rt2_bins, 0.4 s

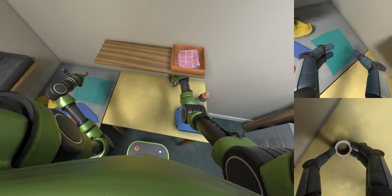R 713 -145 22, 8 -11 -99, -73 -69 2, 35, tips 0 -26 145, 12 27 147, -12 25 146. L 488 504 269, 59 40 -71, 70 -69 20, 47, tips 0 33 145, 12 -31 146, -12 -32 147. Base. Camera 97 9 869, 45 6 -89, 13 -99 0

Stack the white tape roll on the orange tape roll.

0 101 127 132 117 117 136 214 128 128 128 128 128 128 128 128 128 128 128 128 128 128 128 160 128 128 128 128 128 128 128 128 128 128 128 128
